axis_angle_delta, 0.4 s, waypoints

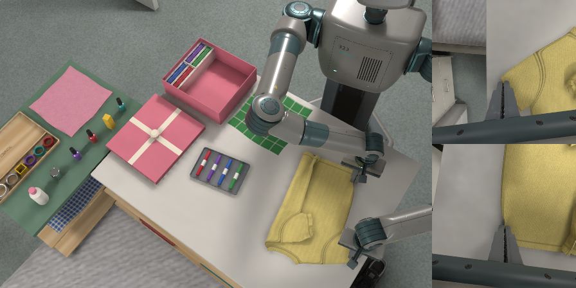R 423 128 14, 0 0 -100, -1 -100 0, 3. L 683 203 14, 0 0 -100, -2 -100 0, 3. Base. Camera 1136 56 1527, -38 -26 -89, -42 90 -8

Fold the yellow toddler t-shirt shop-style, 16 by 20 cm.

right position: 0.1 -0.3 0.7; rotation: -0.81 0.52 -0.25 0.1; gripper: 0.2
left position: 0.0 -0.5 2.0; rotation: 0.29 0.57 -0.77 0.1; gripper: 0.1
base: 0.0 0.0 0.0
